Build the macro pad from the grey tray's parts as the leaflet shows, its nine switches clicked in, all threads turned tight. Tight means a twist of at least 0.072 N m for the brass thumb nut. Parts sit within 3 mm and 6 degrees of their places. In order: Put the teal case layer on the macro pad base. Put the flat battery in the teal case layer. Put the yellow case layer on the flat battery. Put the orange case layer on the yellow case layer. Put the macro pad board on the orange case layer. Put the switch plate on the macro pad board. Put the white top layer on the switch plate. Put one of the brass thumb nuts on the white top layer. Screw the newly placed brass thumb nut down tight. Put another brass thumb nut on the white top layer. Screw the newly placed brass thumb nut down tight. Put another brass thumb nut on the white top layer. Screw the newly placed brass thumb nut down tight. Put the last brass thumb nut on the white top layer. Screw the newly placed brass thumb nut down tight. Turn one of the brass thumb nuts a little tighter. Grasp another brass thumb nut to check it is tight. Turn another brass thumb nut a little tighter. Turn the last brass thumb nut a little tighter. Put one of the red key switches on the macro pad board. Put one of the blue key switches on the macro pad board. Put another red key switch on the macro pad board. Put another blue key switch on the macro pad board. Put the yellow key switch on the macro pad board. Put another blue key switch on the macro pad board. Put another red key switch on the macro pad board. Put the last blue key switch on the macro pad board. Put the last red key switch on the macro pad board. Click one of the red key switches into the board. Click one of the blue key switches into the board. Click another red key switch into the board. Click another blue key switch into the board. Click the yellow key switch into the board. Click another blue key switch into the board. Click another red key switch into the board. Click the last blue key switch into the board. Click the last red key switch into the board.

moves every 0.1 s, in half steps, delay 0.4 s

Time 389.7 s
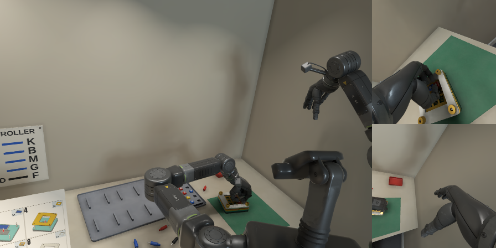C523 R620571488500600500515500599096t515488623i521606624m504606625r487607622l472604602e652577418 L575686495498600498404497471002t518466606i519441608m506457573r490459562l478461558e485640451

L446464498501490496500r500501501
L421470497501486496500e438488456
L401482495503484497500e426492442
L389492495504482495500e424500433
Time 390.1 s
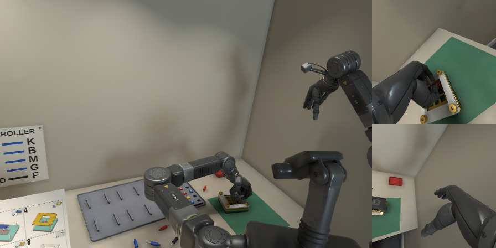C523 R620571488500600500515500599096t515488623i521606624m504606625r487607622l472604602e652577418 L574683494498600498404497471002t518466607i519440608m506457574r490459565l479461559e485639451

L384498496504482495500e425506424
L388498497504482495500e432504422
L390502495503482497500
L401512497503482497500
